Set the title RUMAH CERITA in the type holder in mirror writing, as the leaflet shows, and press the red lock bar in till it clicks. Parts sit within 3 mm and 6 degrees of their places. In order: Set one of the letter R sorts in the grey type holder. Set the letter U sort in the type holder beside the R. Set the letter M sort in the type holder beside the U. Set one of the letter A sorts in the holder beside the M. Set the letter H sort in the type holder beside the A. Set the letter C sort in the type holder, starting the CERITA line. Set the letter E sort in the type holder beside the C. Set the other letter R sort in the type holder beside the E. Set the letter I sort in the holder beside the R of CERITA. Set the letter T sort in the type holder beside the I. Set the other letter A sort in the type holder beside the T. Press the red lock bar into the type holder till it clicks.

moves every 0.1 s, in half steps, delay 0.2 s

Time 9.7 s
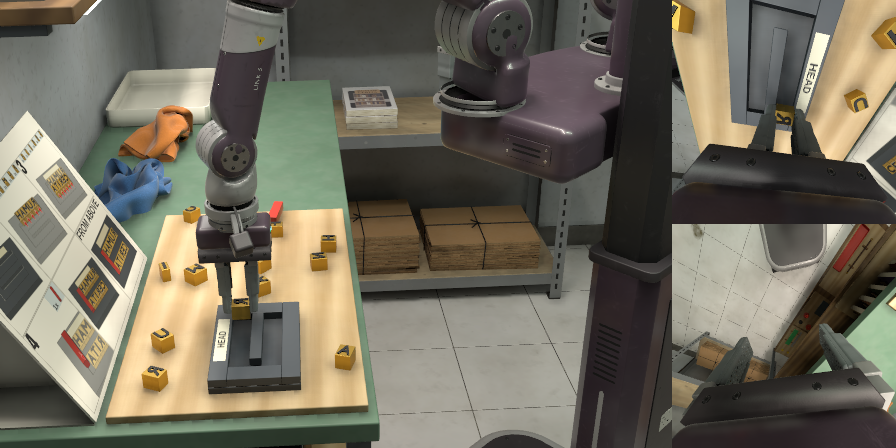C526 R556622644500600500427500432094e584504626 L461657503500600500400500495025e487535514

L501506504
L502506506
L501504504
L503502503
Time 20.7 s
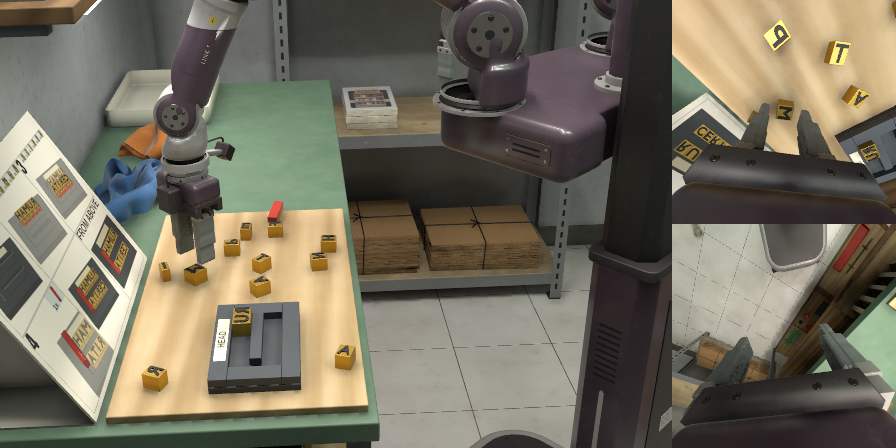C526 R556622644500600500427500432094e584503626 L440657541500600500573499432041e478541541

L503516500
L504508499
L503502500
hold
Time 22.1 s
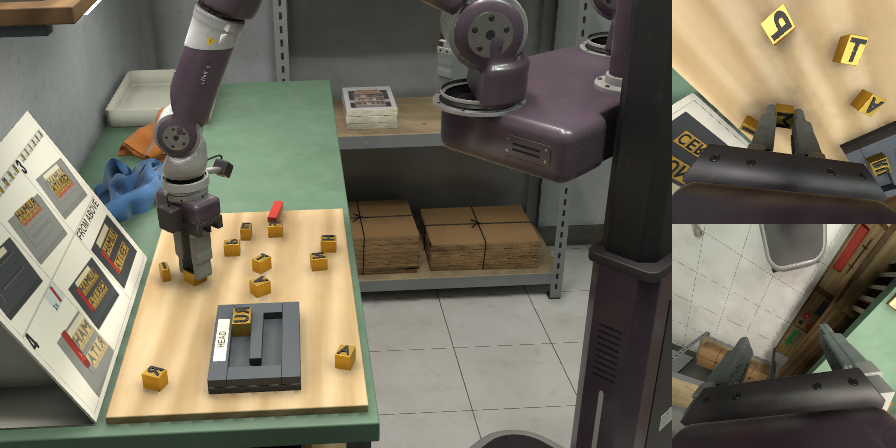C526 R556622644500600500427500432094e584503626 L440663540500600500574500433025e476546540

L511452482500524500500
L518462466500548500500
L525474449500570500500
L530486440500582500500
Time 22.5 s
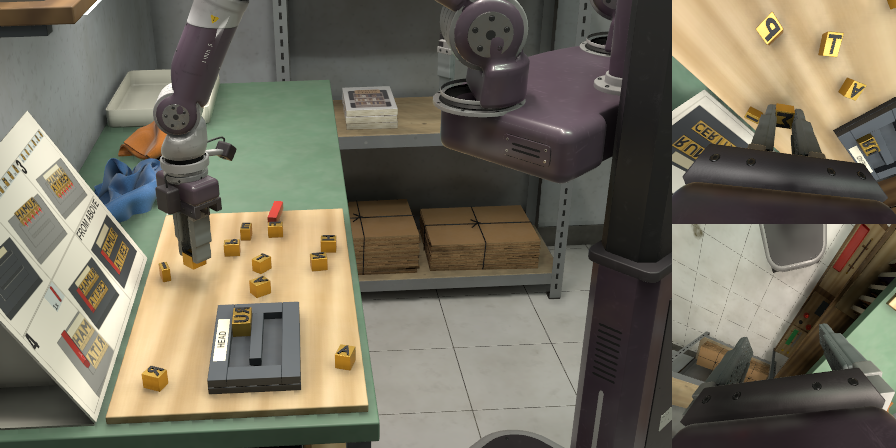C526 R556622644500600500427500432094e584503626 L441654538500600500568500427025e479538539

L530492437499586498500
L531496438499588498500
L531498438500588500500
L531498438500586500500
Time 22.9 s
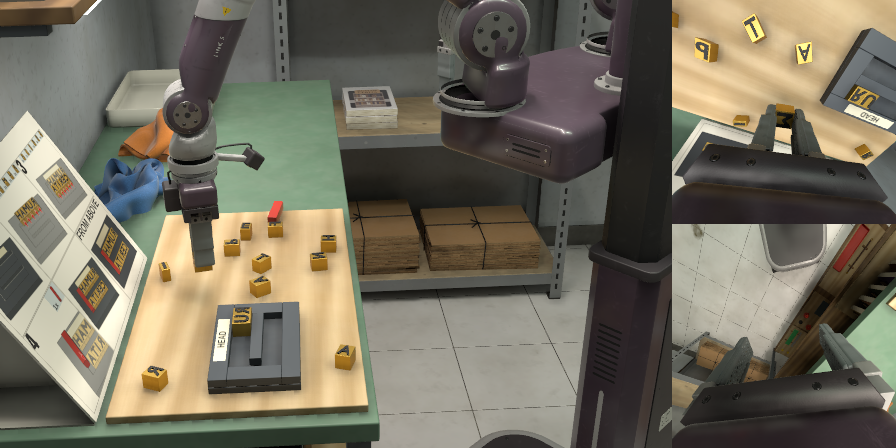C526 R556622644500600500427500432094e584504626 L446650526500600500517500402025e482534532

L530498437498586501500
L530496437498588501500
Re502500499 L531496438500588500500e510494457
L531500438500588500500
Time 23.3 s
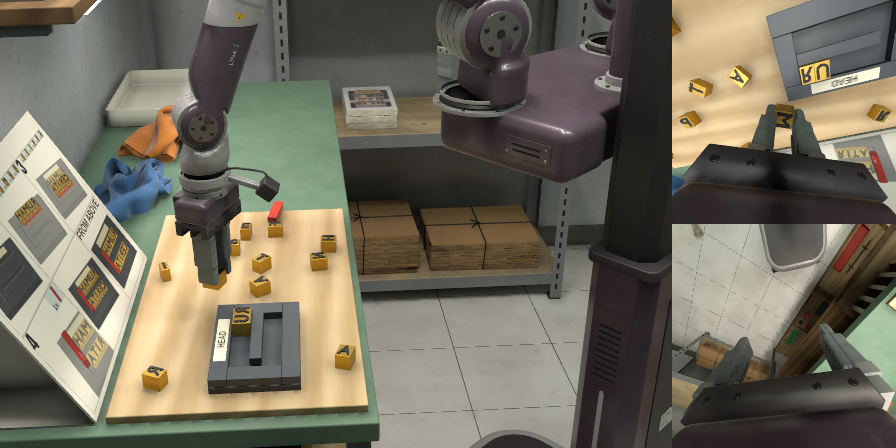C526 R556622644500600500427500432094e584504626 L452650512500600500454500411025e485533523

L530504440500586500500
L528506444498578501500
L525508452498566501500
L519508467500548500500
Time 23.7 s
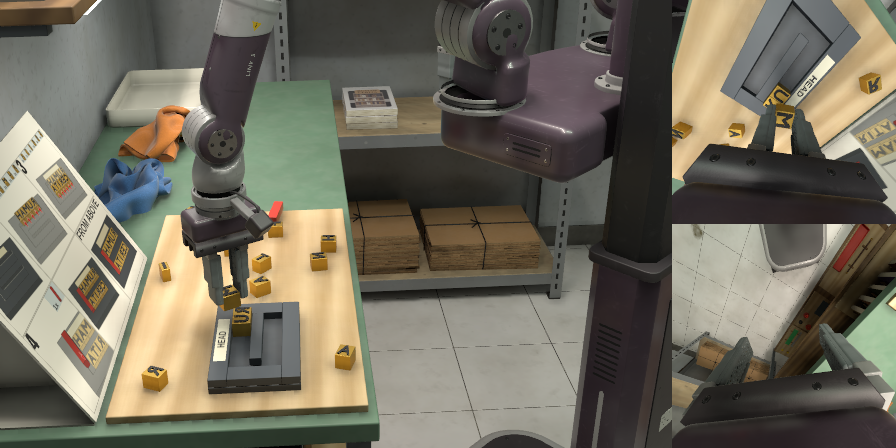C526 R556622644500600500427500432094e584504626 L458651499500600501410500457025e488532513

L511506480500530500500
L505500490498514501500
L502498499
hold
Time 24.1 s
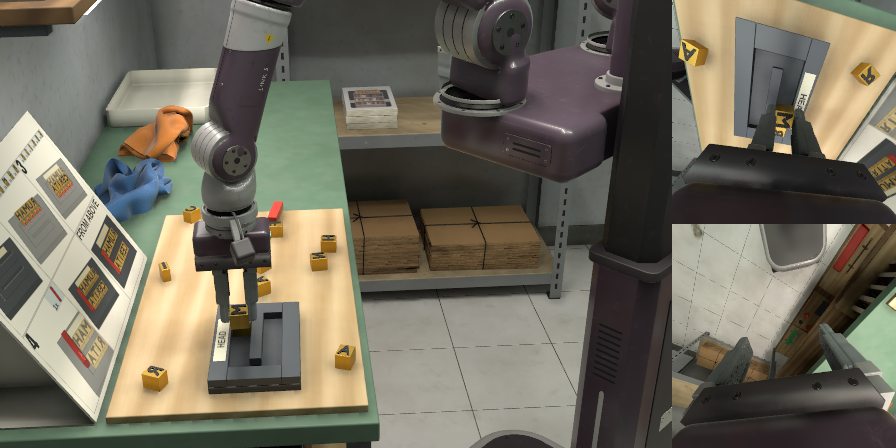C526 R556622644500600500427500432094e584504626 L462653491500600501400500493025e490534508

L501498502500500500500
hold
L501502502
L503506503
L503508503
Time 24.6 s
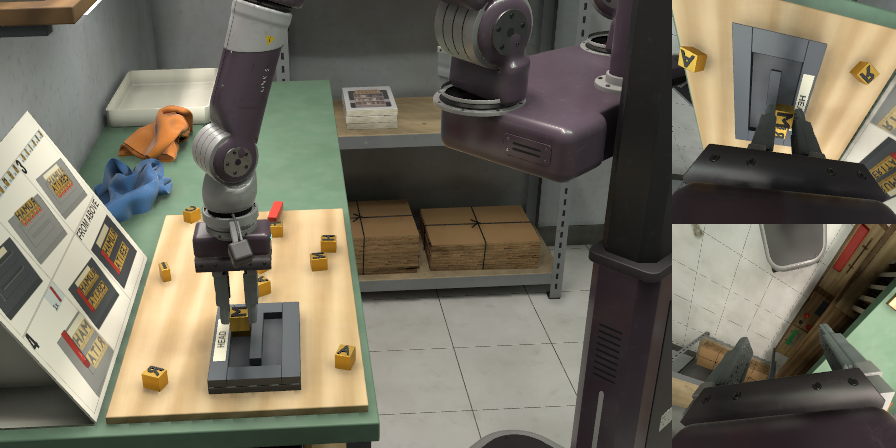C526 R556622644500600500427500432094e584504626 L462653491500600500400500495025e490534508

L501508502
L503508500
L503508500
L503508500
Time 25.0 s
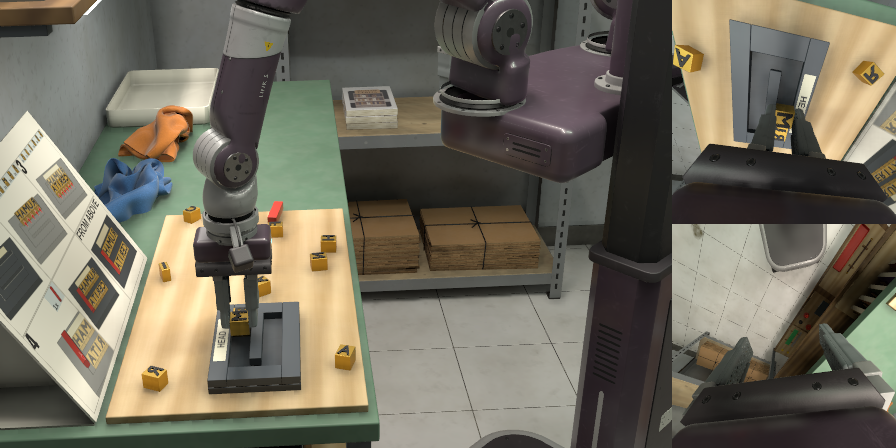C526 R556622644500600500427500432094e584504626 L462655491500600500400500495025e489536507

L501508502
L501508502
L502508506
L502506506
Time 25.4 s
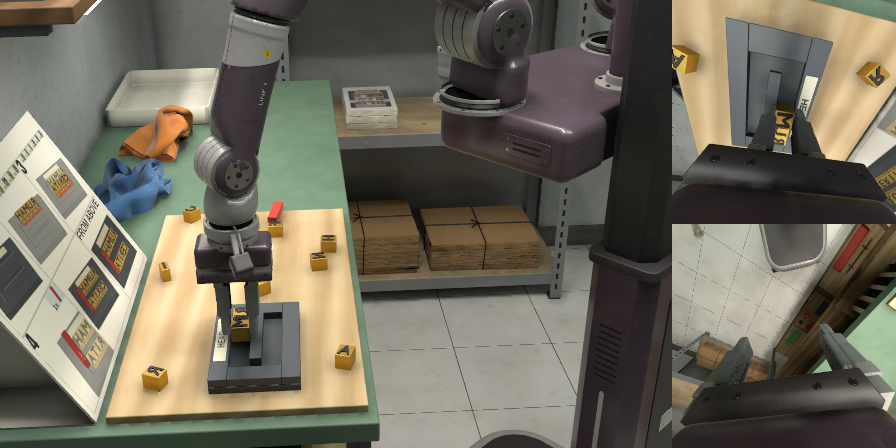C526 R556622644500600500427500432094e584504626 L462658491500600500400500495025e489538507

L503502503
L503502503
L503502503500500500510
L503502503500500500506
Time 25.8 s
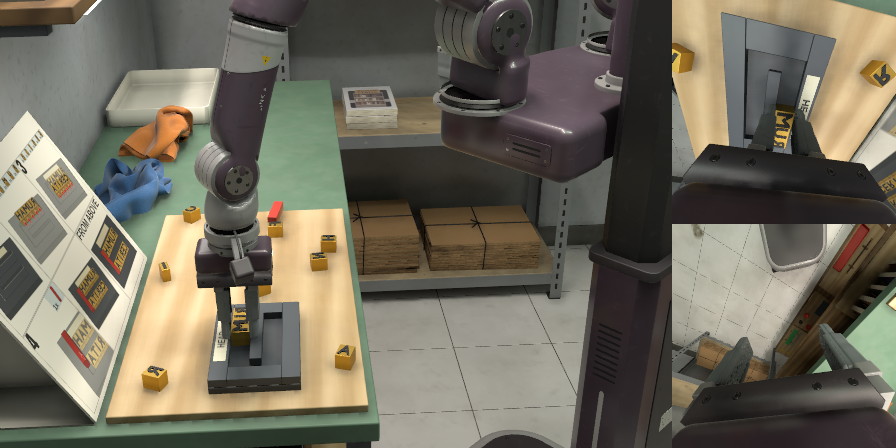C526 R556622644500600500427500432094e584504626 L462660492499600500400499495025e488539507

hold
hold
hold
hold
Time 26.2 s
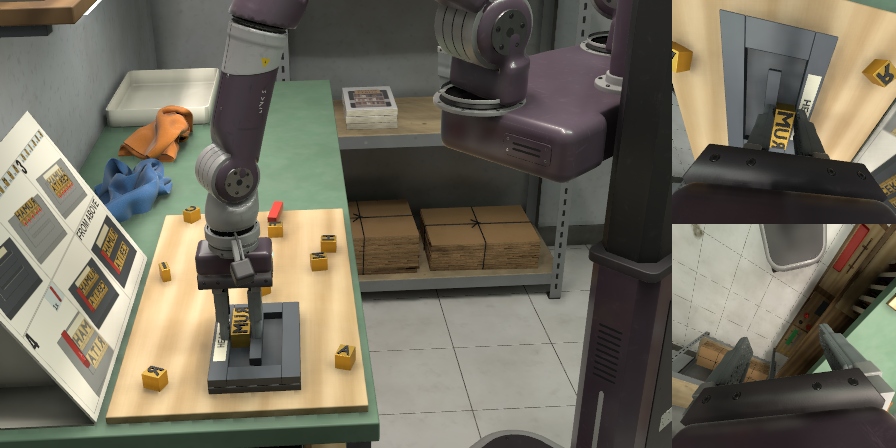C526 R556622644500600500427500432094e584504626 L462660492500600500400500495031e488540507

L503482500
L503466500
L511460498500490500500
L524466495502478499510
L543476489502456499500
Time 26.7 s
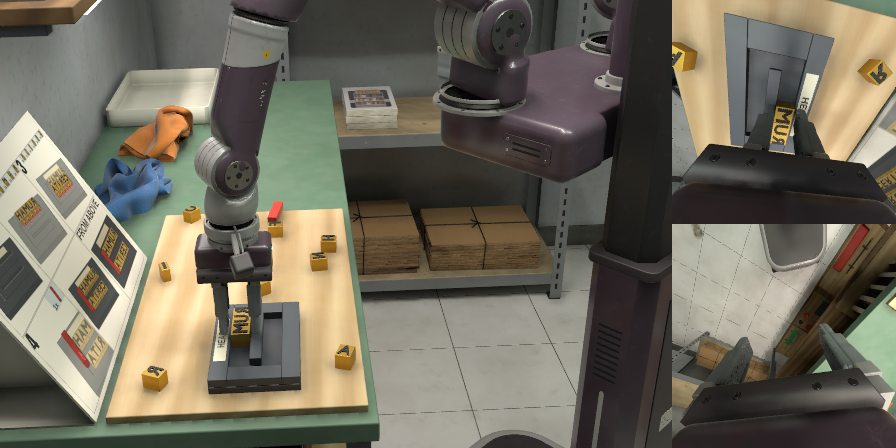C526 R556622644500600500427500432094e584504626 L462657492499600500400499495031e489537508

L562484483500438500500
L572490480500428500500
L575496480500424500500
L575502483500422497500
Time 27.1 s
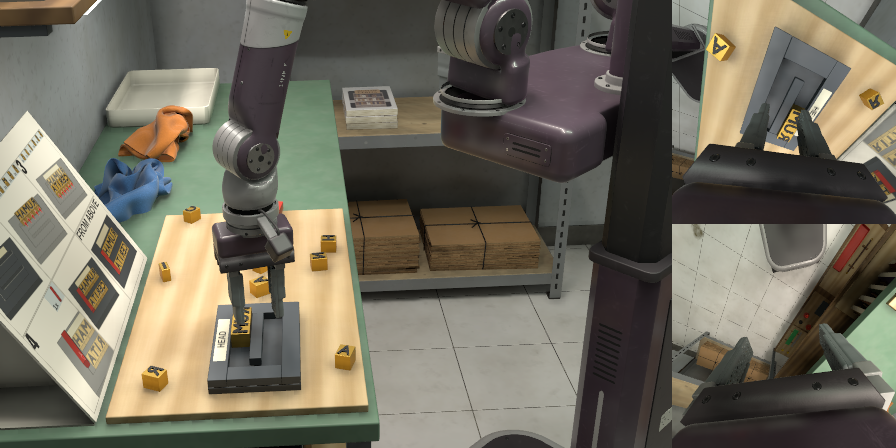C526 R556622644500600500427500432094e584504626 L470652490499600500406500465041e495531506

L574504481500424497500
L567512482499432498500
L558516484499442498500
L542516490500458500500
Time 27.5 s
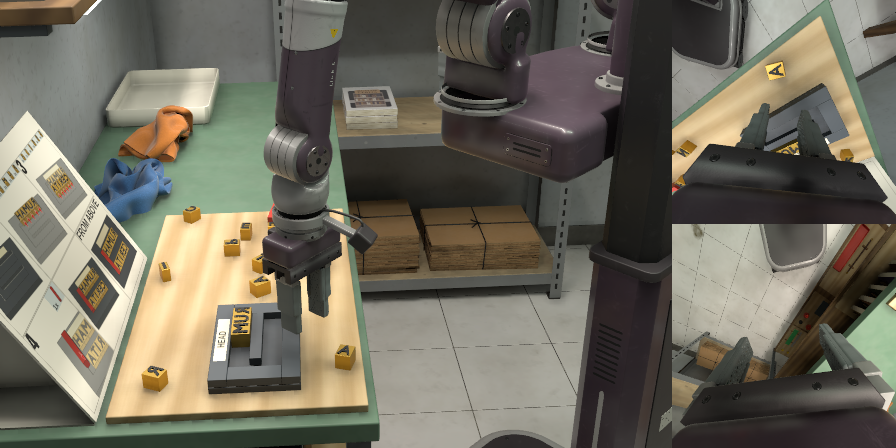C526 R556622644500600500427500432094e584504626 L486652485499600501440500420041e503529500

L526510493500474500500
L513504497
L506500500499498498500
hold
